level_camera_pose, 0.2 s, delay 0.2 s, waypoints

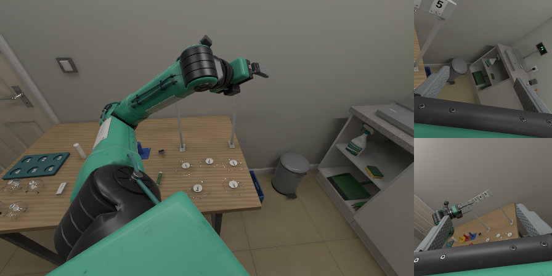R 448 53 142, -37 7 93, 85 43 30, 110. L 120 188 499, 66 38 65, 73 -55 -41, 110. Camera 682, 0 63 77, 100 0 0
R612513285463507593585543530110 L530547375566538565573445459110

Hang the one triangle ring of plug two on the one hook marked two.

R612513285463507593585543531110 L536568374553551568576436488110
